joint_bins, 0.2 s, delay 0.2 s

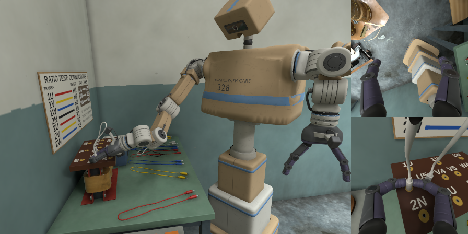R joints 49 4 -70 40 57 -69 139, 608 -356 196, 57 -71 -41, -78 -63 1, 5, tips 0 -12 128, 0 10 129. L joints 120 56 -128 142 -69 0 -72, 251 332 236, 0 0 -100, 47 -88 0, 126, tips 0 75 146, 0 -74 147. Torso joints 584. Base. Camera 880 400 531, -69 -69 -23, -70 71 -3

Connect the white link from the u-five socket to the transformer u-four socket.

128 128 128 128 128 128 128 42 128 122 129 128 135 129 128 128 128 128 128 128 128 255 128 128 128 128 128 128 128 128 128 128
